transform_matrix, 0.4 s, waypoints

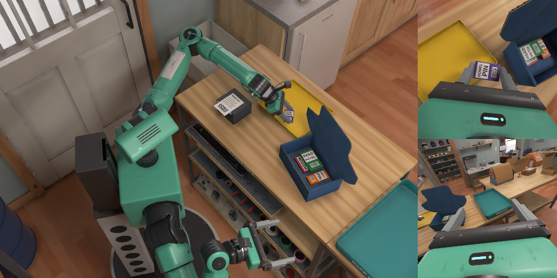R 416 -400 1205, 98 8 -18, 8 -100 1, 110. L 650 220 974, 60 -24 -76, -38 -93 0, 59. Base. Camera 171 -842 2404, 7 58 -81, 98 -19 -5
right matrix: 0.180 0.085 0.980 0.416 0.025 -0.996 0.082 -0.400 0.983 0.010 -0.182 1.205; gripper: 0.110
left matrix: 0.708 -0.376 0.598 0.650 -0.288 -0.927 -0.241 0.220 0.645 -0.001 -0.764 0.974; gripper: 0.059
base: 0.000 0.000 0.000

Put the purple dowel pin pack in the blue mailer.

right matrix: 0.179 0.086 0.980 0.416 0.025 -0.996 0.082 -0.401 0.984 0.010 -0.180 1.204
left matrix: 0.757 0.109 0.645 0.684 0.084 -0.994 0.070 0.065 0.648 0.002 -0.761 0.986; gripper: 0.046
